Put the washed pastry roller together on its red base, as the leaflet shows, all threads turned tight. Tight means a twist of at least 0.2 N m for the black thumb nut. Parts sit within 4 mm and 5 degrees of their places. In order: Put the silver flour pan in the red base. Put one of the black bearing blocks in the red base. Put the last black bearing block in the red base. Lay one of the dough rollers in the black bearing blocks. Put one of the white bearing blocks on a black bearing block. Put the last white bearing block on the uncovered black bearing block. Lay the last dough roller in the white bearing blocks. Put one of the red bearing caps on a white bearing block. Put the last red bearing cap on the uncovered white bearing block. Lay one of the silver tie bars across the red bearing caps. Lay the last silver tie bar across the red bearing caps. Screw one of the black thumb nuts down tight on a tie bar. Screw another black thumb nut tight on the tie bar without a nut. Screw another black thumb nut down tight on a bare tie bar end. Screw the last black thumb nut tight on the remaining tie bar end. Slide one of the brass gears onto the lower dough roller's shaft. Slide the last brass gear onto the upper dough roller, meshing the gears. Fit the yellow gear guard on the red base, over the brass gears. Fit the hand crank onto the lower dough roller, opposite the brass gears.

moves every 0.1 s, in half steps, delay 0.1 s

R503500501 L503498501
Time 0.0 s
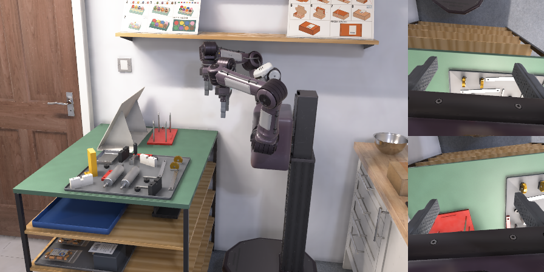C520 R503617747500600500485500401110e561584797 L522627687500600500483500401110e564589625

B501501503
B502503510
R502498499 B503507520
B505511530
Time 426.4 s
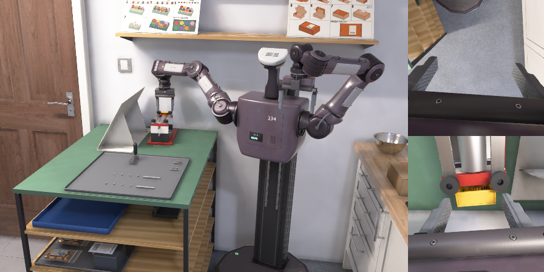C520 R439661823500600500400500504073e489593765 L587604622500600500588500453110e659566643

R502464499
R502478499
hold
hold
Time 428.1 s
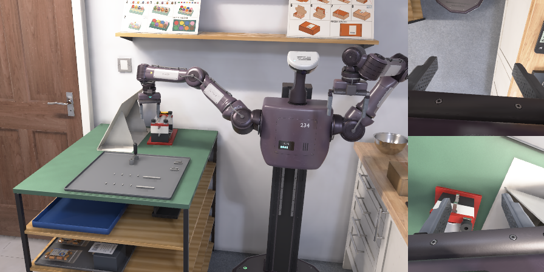C520 R427654749500600500404500471073e490591709 L632605607500600500599500484110e691566650

B505510519
R497502505
hold
hold
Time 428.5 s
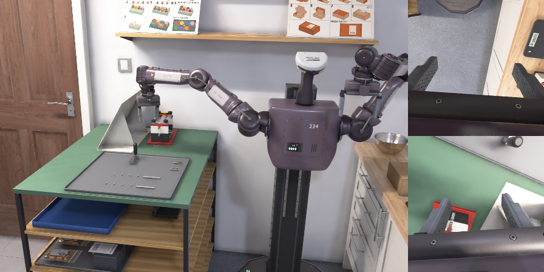C520 R427654739499600500406499467073e493591698 L640604606500600500599500489110e698566653

hold
hold
hold
hold
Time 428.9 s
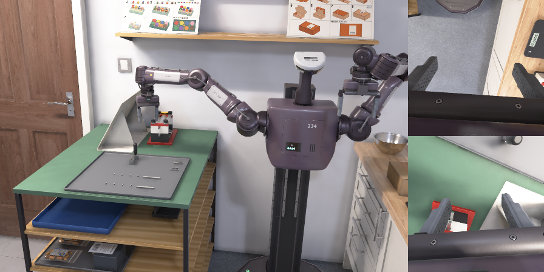C520 R427654739500600500406500467073e493591698 L639604606500600500599500489110e698566653

hold
hold
hold
R503486497500498500500
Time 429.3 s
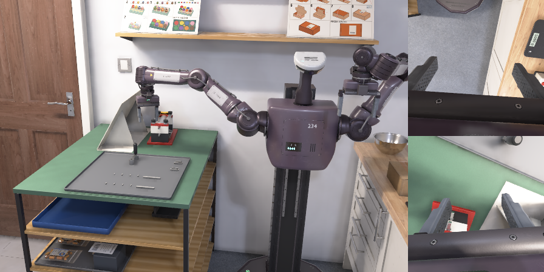C520 R427654739500600500406500467073e493591698 L639604607500600500599500489110e698566653

R502474493502492499500e501484483
R497470484506478500500e507472477
R492472471512464498467e507470472
R487484456516444492500e505470465
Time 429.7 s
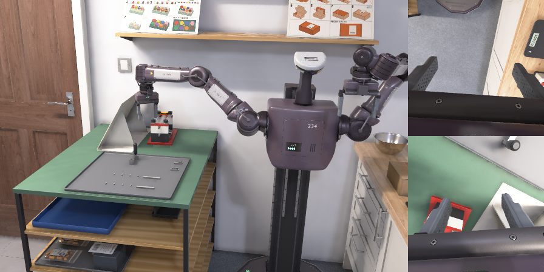C520 R426649736500600503411502455073e494587695 L639604607500600500599500489110e698566653

R481498445520428489500e504470461
R480512439520420485500e502476455
R481520439521420482500
R482526441522420478500
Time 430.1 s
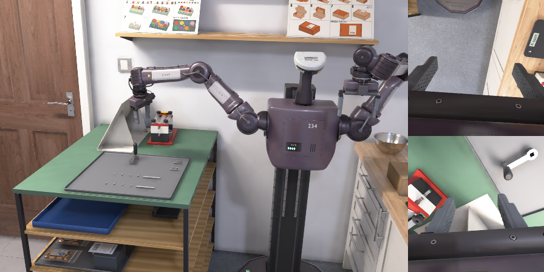C520 R422650724504598520449519416055e495581686 L639604606500600500599500489110e698566653

R481532443520420472500
R482538447519420468500
R485542450518422466500
R486544452519424462500
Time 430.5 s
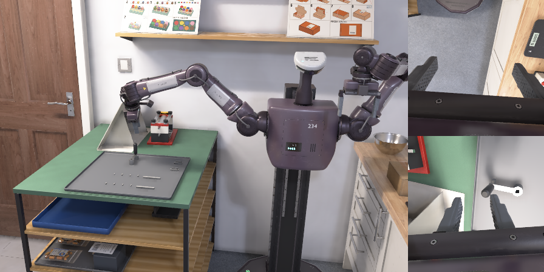C520 R417658711507592539513538408040e491580672 L639604606500600500599500489110e698566653

R487548454518426458500
R486552458516428454500
R487554460515430451500
R487556462514434449500
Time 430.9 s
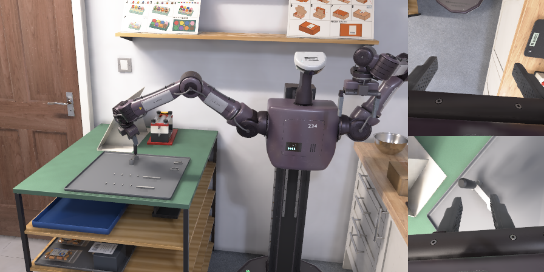C520 R414669700510582556571533438040e485587655 L639604606500600500599500489110e698566653

R488556464513442451500
R490552470511452458500
R492544477508464468500
R496530487504480480500
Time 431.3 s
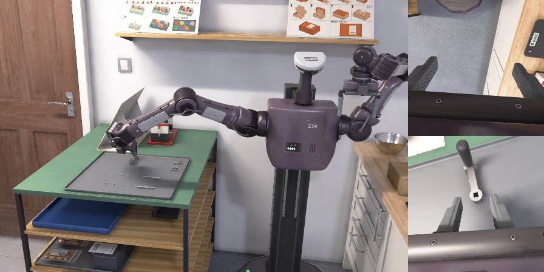C520 R410683692512572569598504479040e481604638 L639604606500600500599500489110e698566653

R497518492501490491500
R499506496501496497500
R502500499
R503498501
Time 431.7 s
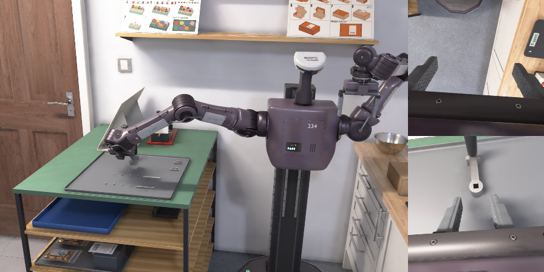C520 R410685691512570570599500484040e480608636 L639604606500600500599500489110e698566653

hold
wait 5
R503502509500498500500
R506508517498496501500
R509516527498494501500e500492506
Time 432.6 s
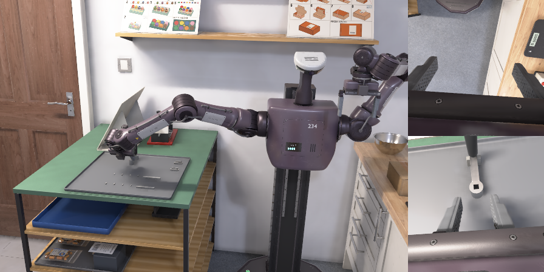C520 R410686692511570570599500485040e480607637 L639604606500600500599500489110e698566653

R508524531500494500500
R508526531
R505524528
R503518520
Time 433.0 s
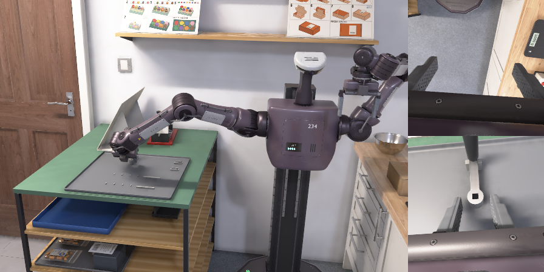C520 R411692699509570570599500488040e479608640 L639604606500600500599500489110e698566653

R504510511498500501460
R505504509
R503502508500500500500
hold
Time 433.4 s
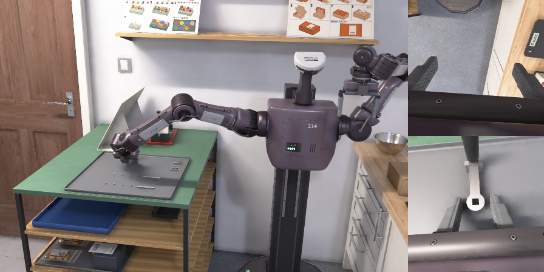C520 R411694700509571570599500487040e478608641 L639604606500600500599500489110e698566653

hold
R503498501
hold
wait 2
R503486501
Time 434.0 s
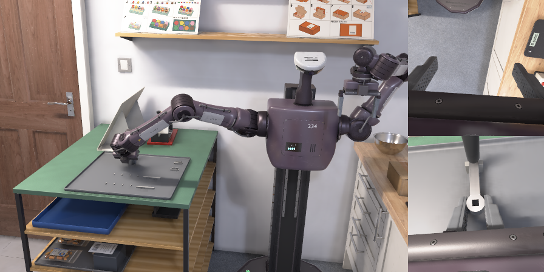C520 R411694701509571570599500488022e478608641 L639604606500600500599500489110e698566653

R505470503499498498500
R511450509499492492500
R520434516498480482500
R534426531496462463500
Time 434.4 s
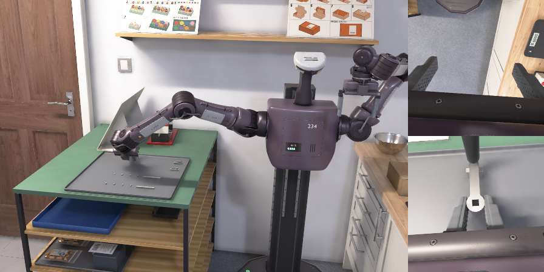C520 R412689701509571570599497490022e480604641 L639604606500600500599500489110e698566653

R547426545495446447500
R550436553492436439500
R548446554493432435500e531470473
R544456555494432432500e522486471
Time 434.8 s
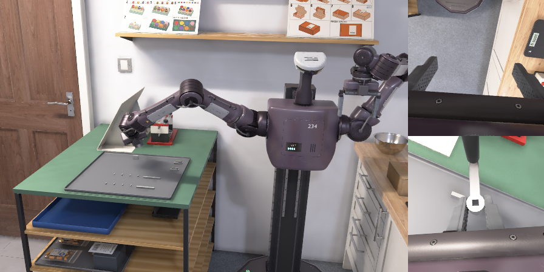C520 R421673710507571570588462529022e488591637 L639604606500600500599500489110e698566653

R539462554493432435500e514496478
R533470554493432435500
R529474556495432434500
R523476556495432434500
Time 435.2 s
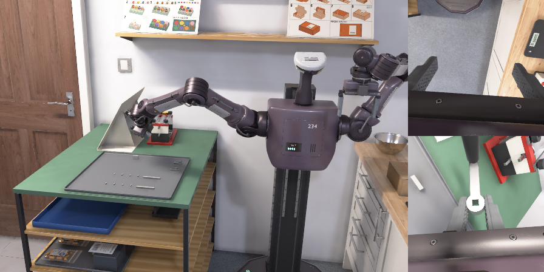C520 R429665722506571570533432566022e491590632 L639605606500600500599500489110e698566653

R519482555495432434500
R511488558495432434500
R505490559495432434500
R501494559495432436500
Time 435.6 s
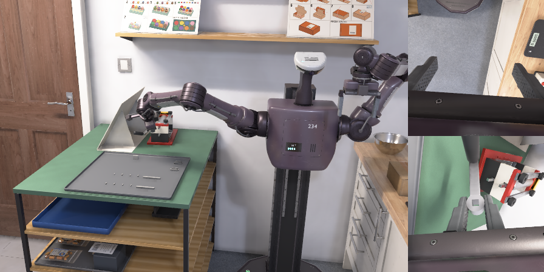C520 R433662734505571571460437566022e488595632 L639604606500600500599500489110e698566653

R497498560495432436500
R492504564496434438500e470530542
R488508563497438442500e470528550
R486512558497450453500
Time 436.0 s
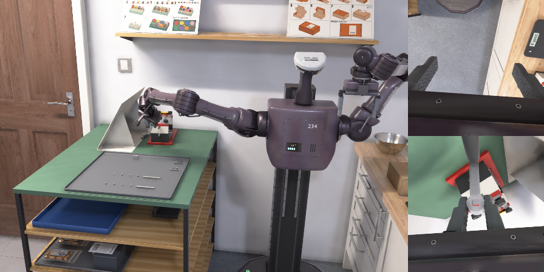C520 R431662749503571571407477527022e479604642 L639604606500600500599500489110e698566653

R488514551499464466500
R493514536500478481500
R497508522
R499502509499498498500
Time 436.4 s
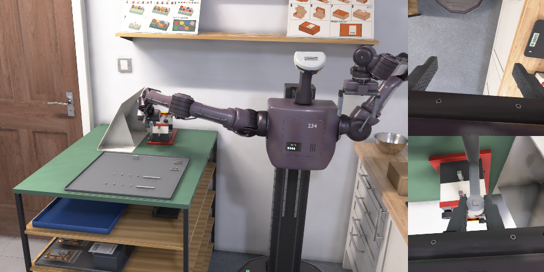C520 R429665758503571571400499505022e476608649 L639604606500600500599500489110e698566653

R501498504
hold
hold
R509506501
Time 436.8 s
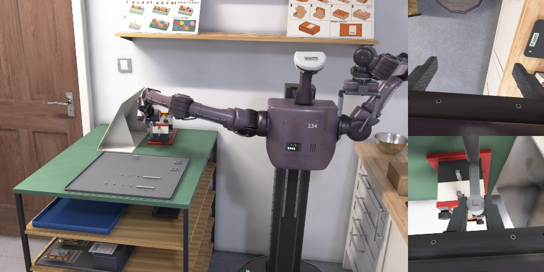C520 R428665759503571571400500504022e476609650 L639604606500600500599500489110e698566653

R518514502
R528524507498500501500
R535532509
R532530513496500499500e502492506
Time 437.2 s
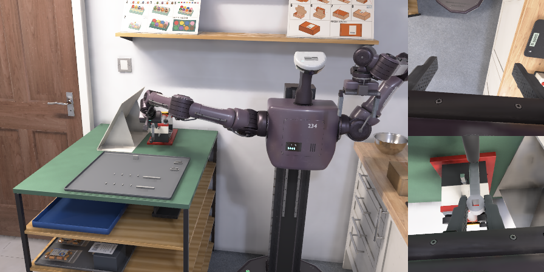C520 R431669760503571570400500504022e476610649 L639604606500600500599500489110e698566653

R524522515e501490515
R515512518
R506502519
R504498518
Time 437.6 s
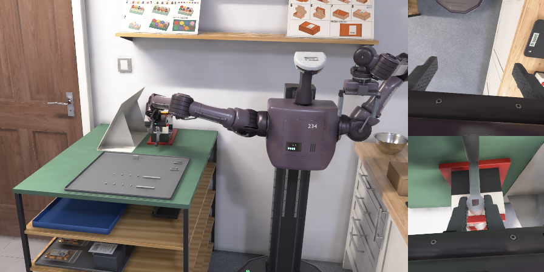C520 R436674763503573569400500504022e476609651 L639604606500600500599500489110e698566653

R503498514
R503500509498500501500
hold
hold
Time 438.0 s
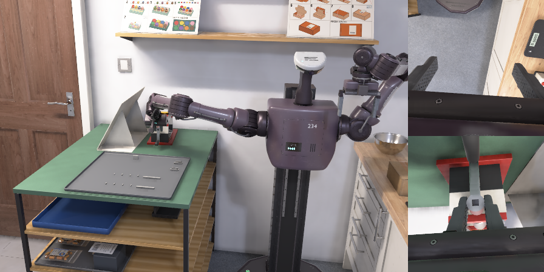C520 R437674766503573569400500504022e475610653 L639604606500600500599500489110e698566653

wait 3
R503500501
hold
hold
R503500508
R502500512
R503500514
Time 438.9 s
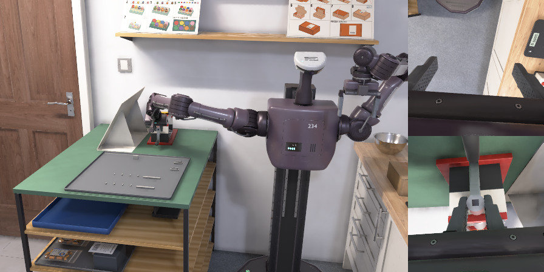C520 R437674766503573569400500504022e475610654 L639604606500600500599500489110e698566653

R502500512
R503500508
hold
hold
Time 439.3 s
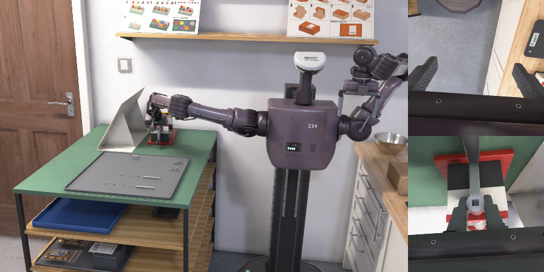C520 R437674768503573569400500504022e474611656 L639604606500600500599500489110e698566653

hold
R503500501500500500512
hold
hold
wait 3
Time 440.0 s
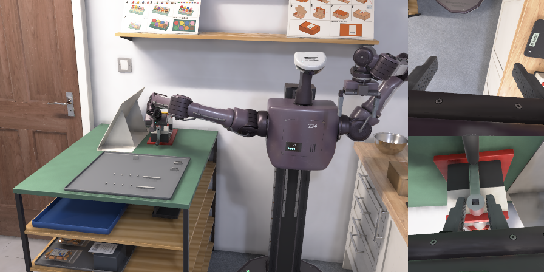C520 R437674768503573569400500504035e474611655 L639604606500600500599500489110e698566653

R501494497
R501486491
R501470478
R502452461
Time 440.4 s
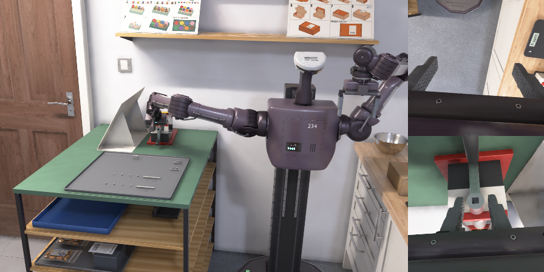C520 R437673767503573569400500504034e475610655 L639604606500600500599500489110e698566653

R500434458
R501422464
R502424474
R502436487
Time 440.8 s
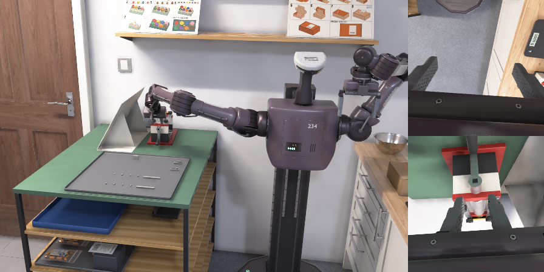C520 R436659759502573569400500503034e478604647 L639604606500600500599500489110e698566653

R501452497
R502468499
R502482499
hold
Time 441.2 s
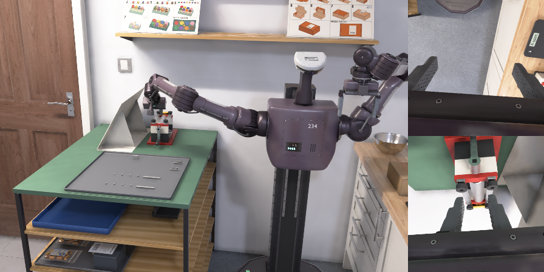C520 R436649756503573568400500503034e480600646 L639604606500600500599500489110e698566653

hold
hold
hold
R514504504
R528508503497498499500
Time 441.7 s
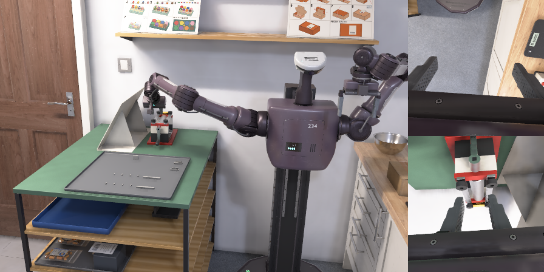C520 R436648756503573569400500504034e480599646 L639604606500600500599500489110e698566653

R548516505496490493500
R562524509493482485500
R566530509489476480500
R563532511489472479500
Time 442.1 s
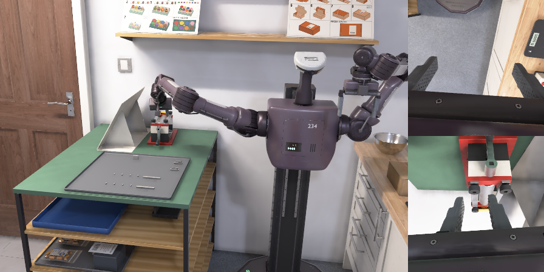C520 R446652757502575566400506496034e480601643 L639604606500600500599500489110e698566653

R559534514489472480500
R556534515489476480500
R552534516492480484500
R546532516494486489500
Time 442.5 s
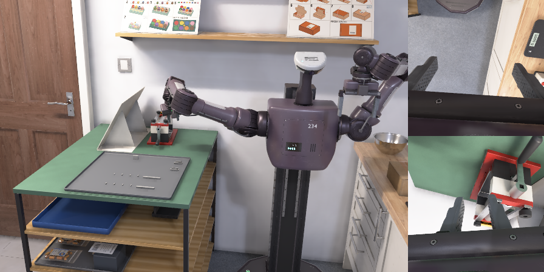C520 R459659760501580560406521474034e479604645 L639604606500600500599500489110e698566653

R535524511496494495500
R523512507499498498500
R512506504
hold
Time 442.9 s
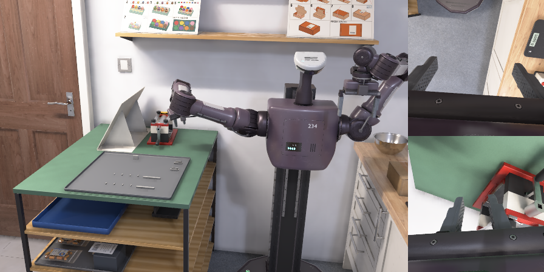C520 R466665762501581558409525467034e477606648 L639604606500600500599500489110e698566653

hold
hold
R492498501
R478498499501502502500
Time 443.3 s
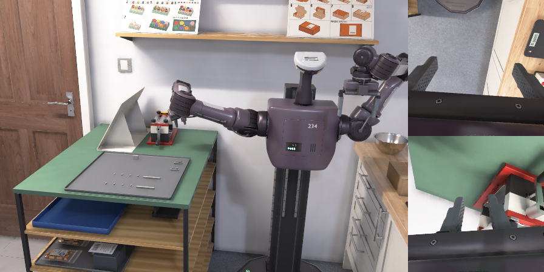C520 R466665762501581559409525467034e477606648 L639604606500600500599500489110e698566653

R465500497503510508500
R456500496506516513500
R452498495508520516500
R453498497509524520500
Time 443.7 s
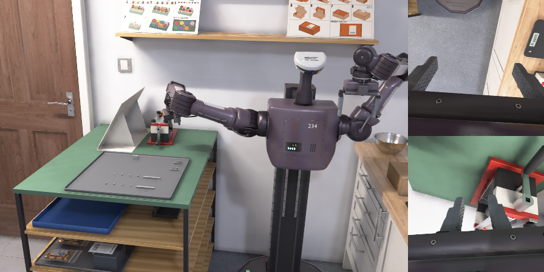C520 R458665761501579561405520477034e478605647 L639604606500600500599500489110e698566653

R455498498511526520500
R457498498511526520500
R455502498508522518500
R454506503507516515500
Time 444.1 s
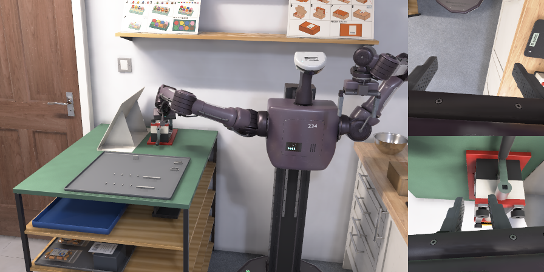C520 R447665760502575567400506497034e478604645 L639604606500600500599500489110e698566653

R457510510505510509500
R460514513
R473514513501502502500
R487510513
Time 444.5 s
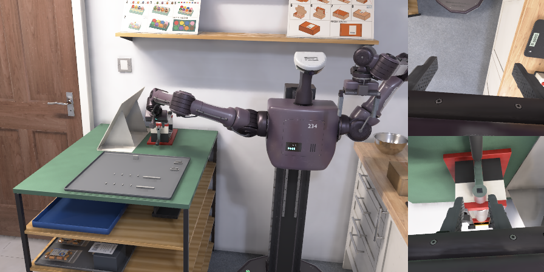C520 R437668762503573568400501504034e477606649 L639604606500600500599500489110e698566653

R496504508
hold
hold
hold
R503504508
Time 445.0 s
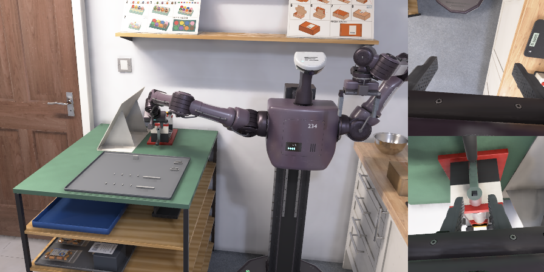C520 R436669763503573569400500504034e476607651 L639604606500600500599500489110e698566653

R504512513
R506518517
R504520520
R504516518
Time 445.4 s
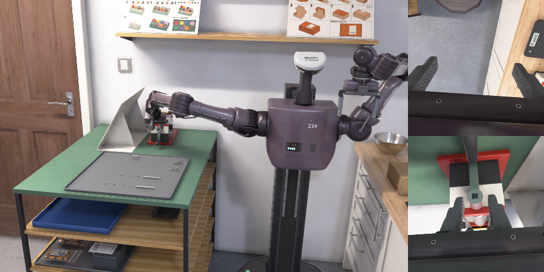C520 R436672766503573569400500504034e475609654 L639604606500600500599500489110e698566653

R504510513
hold
hold
R502498499500500500465
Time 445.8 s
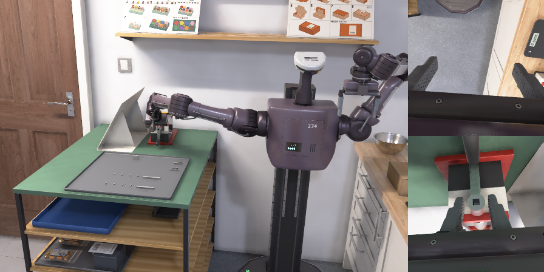C520 R437674768503573569400500504034e475610655 L639604606500600500599500489110e698566653

hold
hold
hold
hold
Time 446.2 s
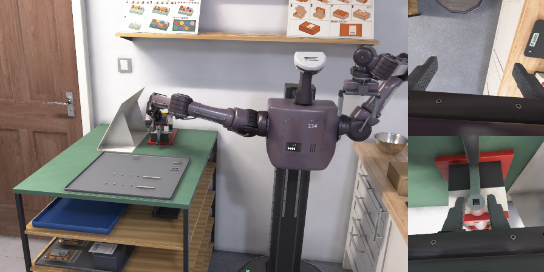C520 R437674768503573569400500504025e475610655 L639604606500600500599500489110e698566653

hold
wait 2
R501498502494500500500
R503498501487500500500
R504500505
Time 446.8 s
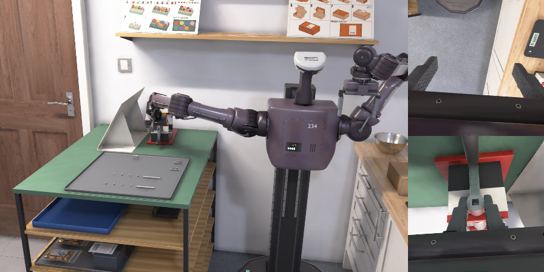C520 R437674767503574567400500504022e475610656 L639604606500600500599500489110e698566653

hold
hold
R503498501503500501500
hold
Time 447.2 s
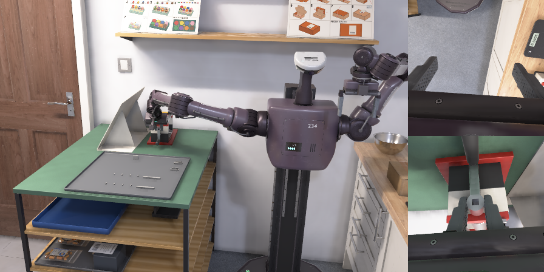C520 R437674768503576565400500504022e475610658 L639604606500600500599500489110e698566653

R503498501502500499500
hold
hold
R503498501500500500512
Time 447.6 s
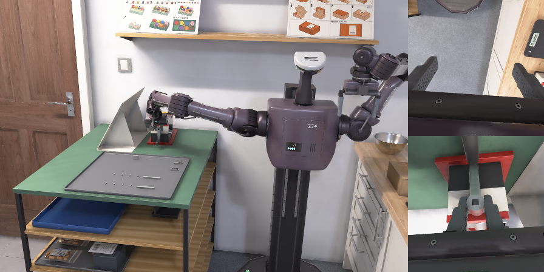C520 R437674768503575566400500504022e475610657 L639604606500600500599500489110e698566653

hold
hold
hold
hold
hold
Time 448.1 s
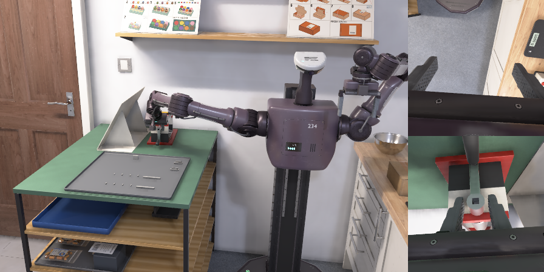C520 R437674768503575566400501504034e475610657 L639604606500600500599500489110e698566653

hold
R501492496
R501482485
R506466473
R509456463
R521460468497496499500
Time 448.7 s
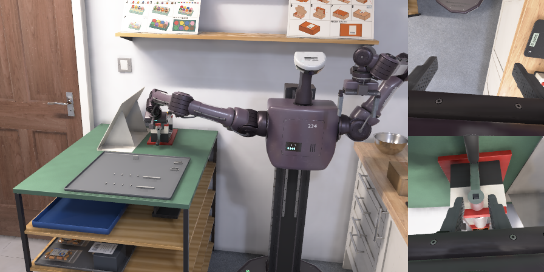C520 R437670765503575566400500504034e476607654 L639604606500600500599500489110e698566653

R533472478496492495500
R544484492497488491500
R549494500495482485500
R554500505492476482500
